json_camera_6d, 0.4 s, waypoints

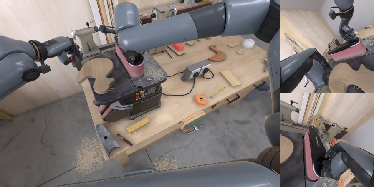R -25 -182 583, 0 59 81, 29 -77 56, 35, tips 16 21 123, 26 72 125, 6 73 124, -15 73 121. L -261 -151 535, 20 23 95, -43 89 -12, 0, tips 23 -44 81, 24 -48 124, 6 -44 75, -13 -40 67. Base. Head -7 54. Camera 1580, 0 -58 -81
{"right": {"position": [-0.025, -0.182, 0.583], "rotation": [-0.957, -0.235, 0.168, 0.288, -0.774, 0.564], "gripper": 0.035, "thumb": [0.016, 0.021, 0.123], "index": [0.026, 0.072, 0.125], "middle": [0.006, 0.073, 0.124], "ring": [-0.015, 0.073, 0.121]}, "left": {"position": [-0.261, -0.151, 0.535], "rotation": [0.879, 0.389, -0.275, -0.434, 0.892, -0.125], "gripper": 0.000, "thumb": [0.023, -0.044, 0.081], "index": [0.024, -0.048, 0.124], "middle": [0.006, -0.044, 0.075], "ring": [-0.013, -0.040, 0.067]}, "base": [0.000, 0.000, 0.000], "head": [-0.119, 0.951]}

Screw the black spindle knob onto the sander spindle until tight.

{"right": {"position": [-0.024, -0.183, 0.583], "rotation": [-0.853, 0.420, -0.310, -0.522, -0.693, 0.498], "gripper": 0.036, "thumb": [0.017, 0.020, 0.124], "index": [0.026, 0.072, 0.125], "middle": [0.006, 0.072, 0.124], "ring": [-0.015, 0.073, 0.121]}, "left": {"position": [-0.261, -0.151, 0.536], "rotation": [0.879, 0.390, -0.273, -0.435, 0.891, -0.128], "gripper": 0.000, "thumb": [0.023, -0.044, 0.081], "index": [0.024, -0.046, 0.123], "middle": [0.006, -0.043, 0.076], "ring": [-0.013, -0.040, 0.067]}, "base": [0.000, 0.000, 0.001], "head": [-0.118, 0.950]}
